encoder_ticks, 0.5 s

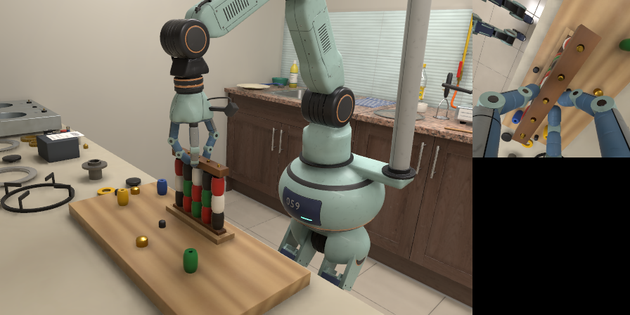R joints 0 17 97 0 64 1, 456 0 191, -10 0 -99, 99 -2 -10, 23, tips 0 -26 147, 10 12 143, -11 12 143. Torso joints 279. Base. Camera 908 625 450, -64 -70 -31, -74 67 4
2050,2242,3149,2051,2780,2055,23,0,-26,147,10,12,143,-11,12,143,279,0,0,2048

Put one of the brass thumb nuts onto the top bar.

2046,2315,2997,2048,2833,2056,42,0,-30,146,25,15,146,-25,15,147,279,0,0,2048
